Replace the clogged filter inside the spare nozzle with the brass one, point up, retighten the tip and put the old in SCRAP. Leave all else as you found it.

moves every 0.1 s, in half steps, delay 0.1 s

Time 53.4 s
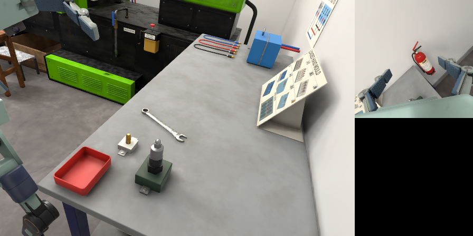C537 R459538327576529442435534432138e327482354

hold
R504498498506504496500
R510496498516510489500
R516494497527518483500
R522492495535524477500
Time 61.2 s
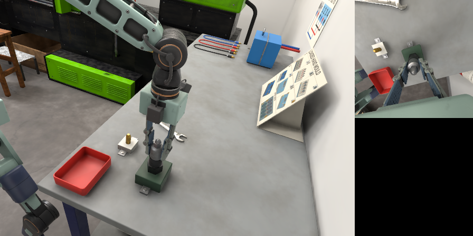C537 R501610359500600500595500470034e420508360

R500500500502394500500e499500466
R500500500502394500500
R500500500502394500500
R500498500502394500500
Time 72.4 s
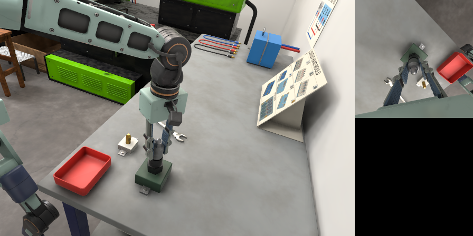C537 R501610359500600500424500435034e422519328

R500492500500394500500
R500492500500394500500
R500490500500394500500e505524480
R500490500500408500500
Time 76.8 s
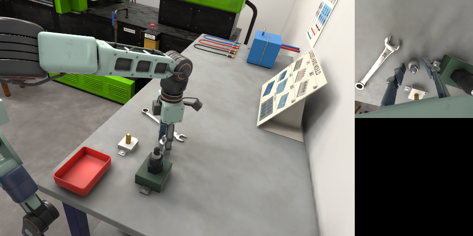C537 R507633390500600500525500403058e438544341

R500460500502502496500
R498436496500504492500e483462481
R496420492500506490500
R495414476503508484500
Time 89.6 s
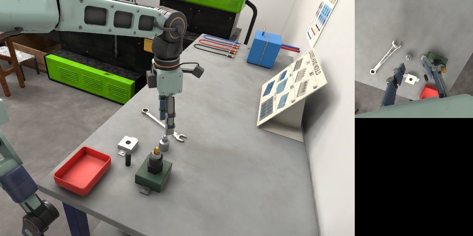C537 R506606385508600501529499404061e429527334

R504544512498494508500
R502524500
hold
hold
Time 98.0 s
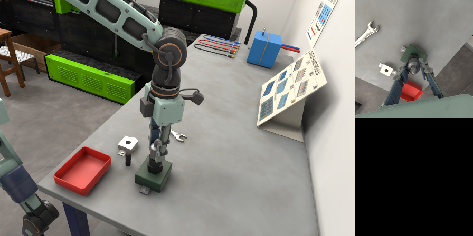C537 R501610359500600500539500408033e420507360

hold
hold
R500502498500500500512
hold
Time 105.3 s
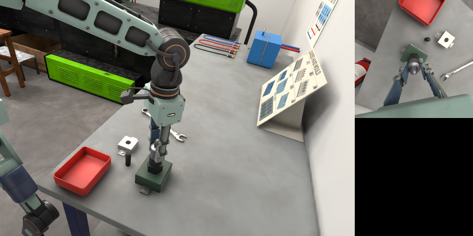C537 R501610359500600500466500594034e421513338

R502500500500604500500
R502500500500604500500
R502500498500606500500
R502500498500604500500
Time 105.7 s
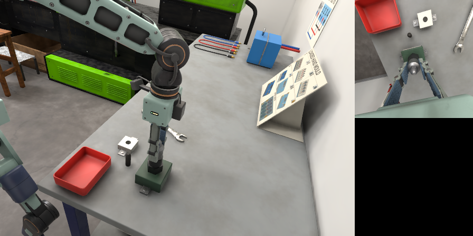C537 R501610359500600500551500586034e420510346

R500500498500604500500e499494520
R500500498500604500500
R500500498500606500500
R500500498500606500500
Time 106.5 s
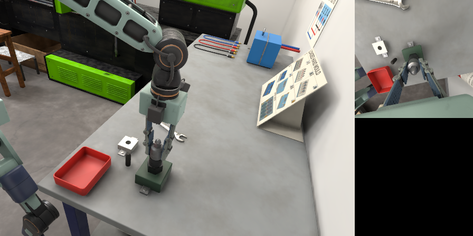C537 R501610359500600500590500456034e420508355

R500500498500580500500
R500500498500568500500
R500500498500558500500
R500500498500546500500
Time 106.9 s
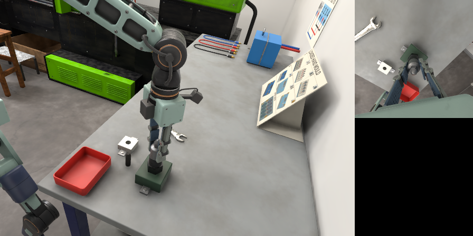C537 R501610359500600500548500412034e420507359

R500500498500536500500
R500500500500524500500
R500500500
hold
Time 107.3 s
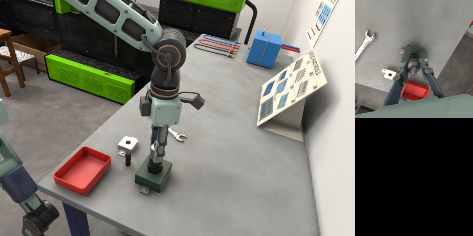C537 R501610359500600500526500404034e420507361

hold
R500500500500506500518
hold
hold
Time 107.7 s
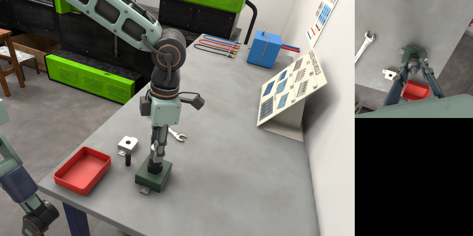C537 R501610359500600500525500403037e420507361

hold
hold
hold
R500488500
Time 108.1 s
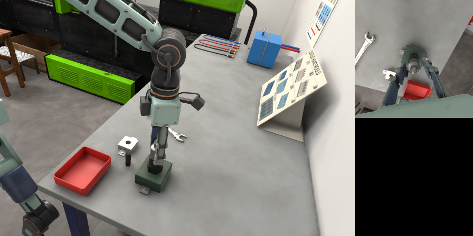C537 R501610359500600500523500403052e420507361

R500466500500498498500
R500442500500498496500
R498426500502498494500
R488426504504496488500
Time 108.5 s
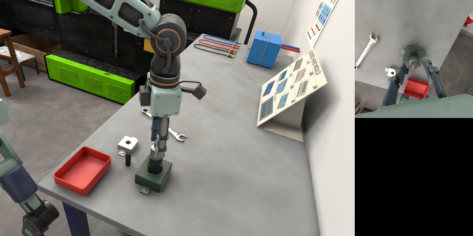C537 R501601359502600501524500403052e417504361

R470438511507492480500
R453464518509490474500
R443496524511488472500
R437526526511488472500
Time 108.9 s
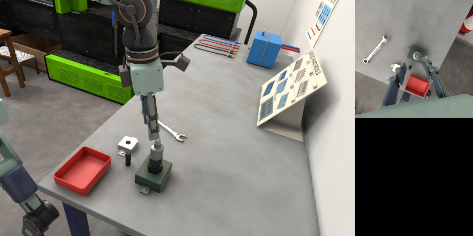C537 R494591362518598507530501405052e402492360

R437544526511490472500
R447558522509490476500
R466566513505492482500
R482570505504496490500
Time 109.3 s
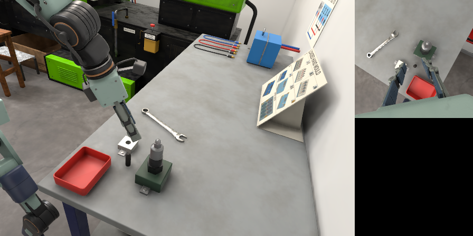C537 R481603367538591516538500408052e386484357

R492568502502498494500
R496560500
R498548500502500498500
R500532502
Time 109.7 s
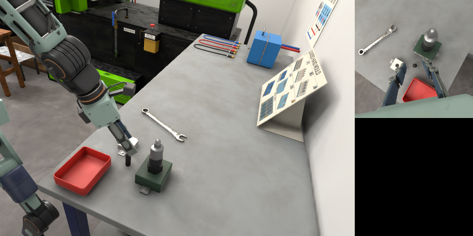C537 R480616367541590517539500408052e393488352

R500514500
hold
hold
R500518502
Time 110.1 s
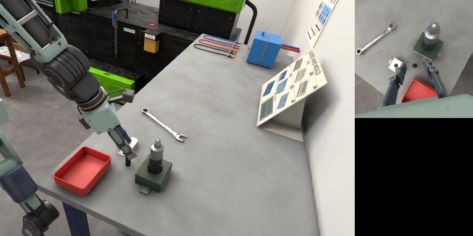C537 R480618367541590517539500408052e395489351

R500536504
R500542502
R500534500
R500518500
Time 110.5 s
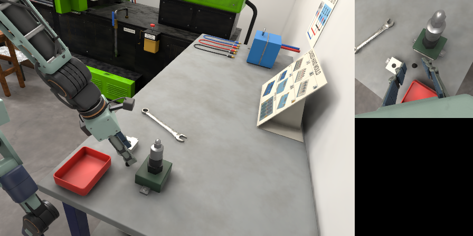C537 R480625368541590518539500408052e399491348

hold
hold
hold
R500500500500500500460
R500500500500500500460
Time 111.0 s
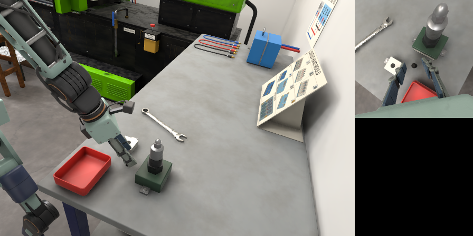C537 R480626368541590517539500408052e401493347

R500500500500500500460
R500500500500500500460
hold
hold
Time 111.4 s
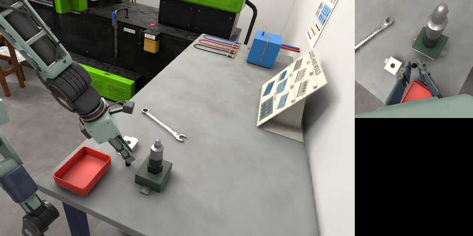C537 R480626368541590517539500408016e401493347

hold
hold
R500488500
R500470500
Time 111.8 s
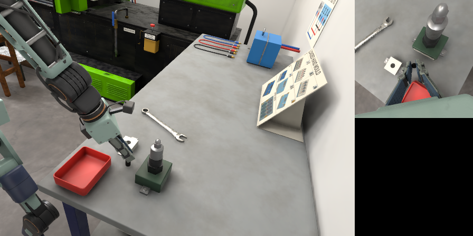C537 R480626368541590517539500408014e401493347

R490452496500498500500e462474511
R476440487500496500500e442468504
R457448474500496500500e434468494
R435470466500494500500
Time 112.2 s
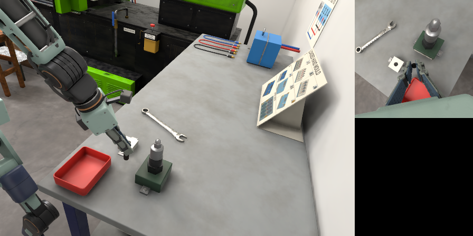C537 R476615366541589518541500409014e389486349

R425488461500492500500
R425494461500492502500
R441502470500494502500
R465516483500496502500
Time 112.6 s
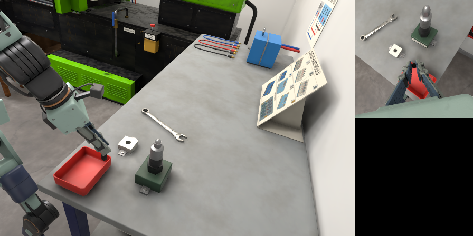C537 R463612359540589520545500411014e378482346

R486518492
R496510498
R498502500500498500500
hold
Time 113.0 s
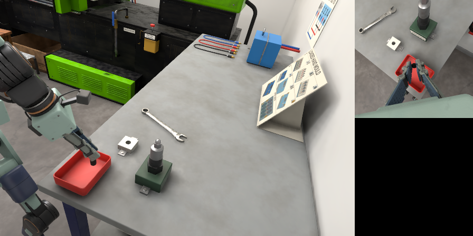C537 R458615356539590520546500411014e377483343

hold
hold
R500518500
R500536500
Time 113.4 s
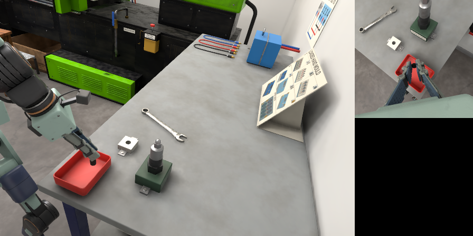C537 R458615356539590521547500412014e377483343

R500540500
R500534500
R500528500
R500520500
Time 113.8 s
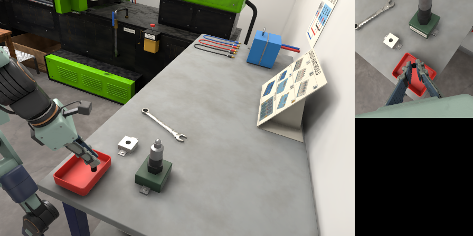C537 R458623356539590521547500412014e383487335

R500510500
hold
hold
R500502500500500500532
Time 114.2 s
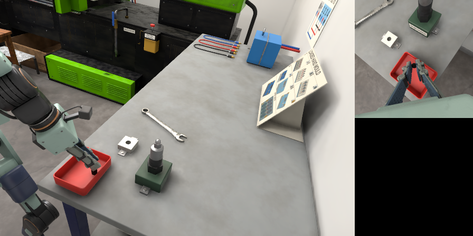C537 R458625356539590521547500412014e385488332

hold
hold
hold
hold
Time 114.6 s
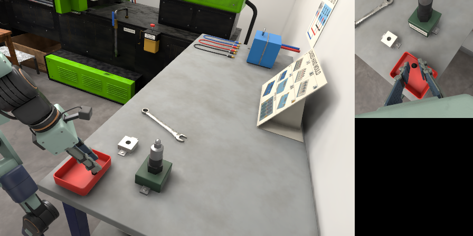C537 R458626356539590521547500412036e385489332

hold
R500490500
R498470500
R494448500
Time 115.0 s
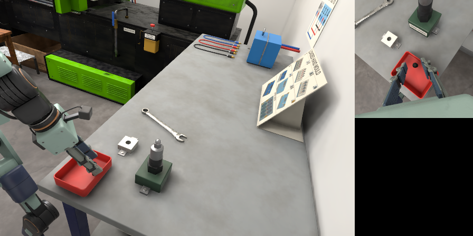C537 R458625356539590521547500412046e385488333

R488430500
R480424501
R472428503
R472440501
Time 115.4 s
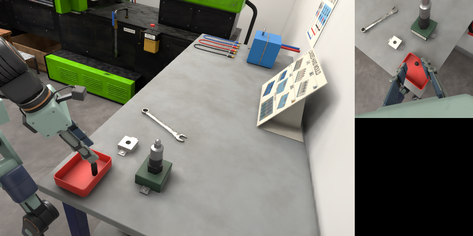C537 R455611356540590520547499412046e372480347

R478456501
R486476499
hold
hold
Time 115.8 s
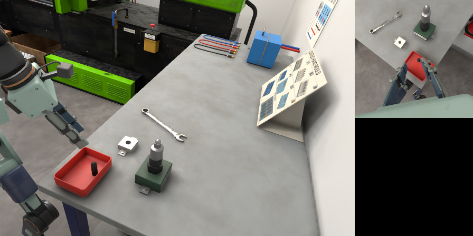C537 R450601357540590520547499412046e361478359

hold
hold
hold
hold
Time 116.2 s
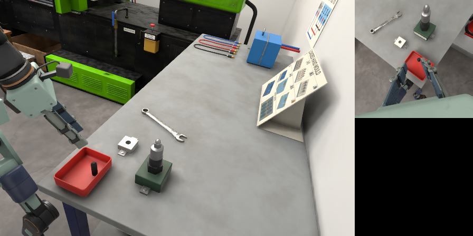C537 R450601357539590521547500412046e361478359

hold
hold
hold
hold
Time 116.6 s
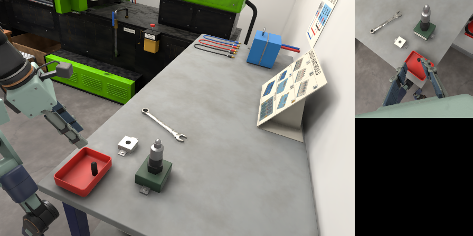C537 R450601357539590521547500412046e361478359

hold
hold
hold
hold
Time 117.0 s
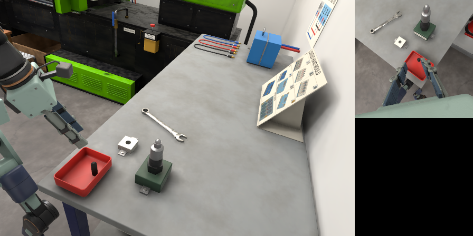C537 R450601357539590521547500412046e361478359

done
